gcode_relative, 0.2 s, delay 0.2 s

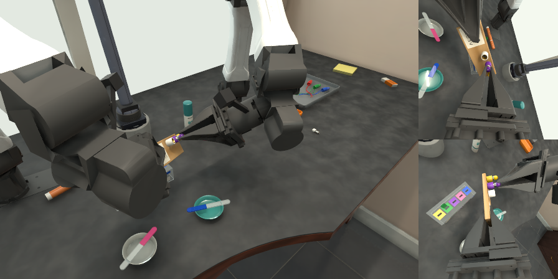R 273 -28 143, -30 64 -71, 44 75 49, 8. L 249 40 139, -45 -75 -49, -86 21 46, 9. Camera 623 -146 447, -66 43 -61, 54 84 0

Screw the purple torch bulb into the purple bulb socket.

T1 G91 G1 X0.5 Y0.4 Z0.0 A0.1 B-0.2 C0.0 S0.0
T2 G91 G1 X0.0 Y0.8 Z0.1 A-9.1 B-19.4 C-10.4 S0.0
